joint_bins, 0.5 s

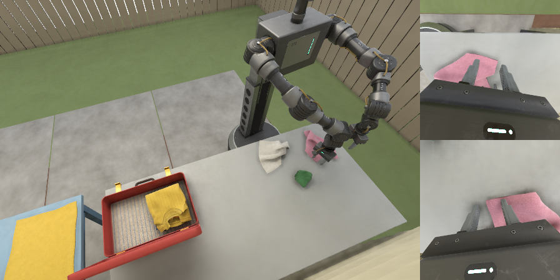R joints 74 -4 -110 45 -65 2 45, 587 -63 15, 0 0 -100, -99 -12 0, 47. L joints 85 3 -110 56 -71 7 35, 612 97 112, 0 0 -100, 94 -35 0, 46. Torso joints 805. Base. Camera 855 -908 1146, -52 24 -82, 46 89 -3

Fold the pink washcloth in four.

128 130 129 132 127 126 130 85 128 128 128 128 128 128 128 106 128 128 128 128
